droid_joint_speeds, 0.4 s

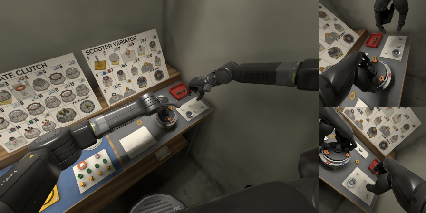R joints 97 60 -123 90 97 -25 -5, 518 -328 132, 0 0 -100, 86 50 0, 23, tips 15 21 124, 15 73 125, 6 44 74, -10 40 66, -21 39 60. L joints 59 1 -82 74 35 -55 60, 480 -171 84, -8 -21 -97, -91 41 -1, 27, tips 16 -17 107, 16 -75 108, 6 -44 73, -10 -41 63, -22 -40 58. Torso joints 378. Base. Head -15 50. Camera 68 -23 665, 62 -17 -77, -26 -97 0

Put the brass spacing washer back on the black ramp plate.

[0.00, 0.00, 0.00, 0.00, 0.00, 0.00, 0.00, 0.77, 0.000, 0.000, 0.000, 0.000, 0.000, 0.000, 0.000, 0.000, 0.000, 0.000, 0.000, 0.000, 0.000, 0.000, 0.000, 0.17, 0.16, 0.07, 0.25, 0.21, -0.12, -0.24, 0.73, 0.000, -0.002, 0.000, 0.000, 0.002, 0.000, 0.000, 0.001, 0.003, 0.000, 0.000, 0.005, 0.000, 0.000, 0.000, 0.000, 0.000, 0.000, 0.000, 0.00, 0.00]
